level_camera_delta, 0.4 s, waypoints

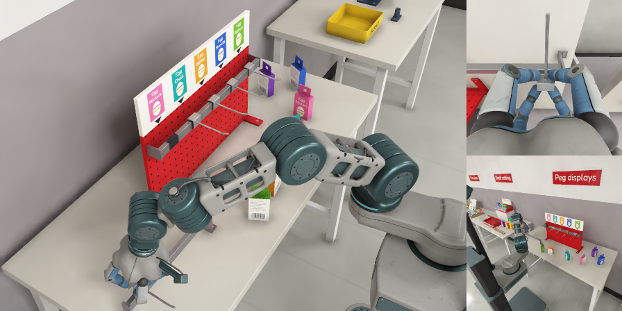R -212 958 651, -22 97 14, -95 -18 -25, 26, tips 0 -23 156, 23 0 156, 0 22 155, -21 0 155. Base. Camera 1073, 0 67 74, 100 0 0

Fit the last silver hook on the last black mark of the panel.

R524434557501500502485t500518491i473499484m500475485r525499485 B500500500
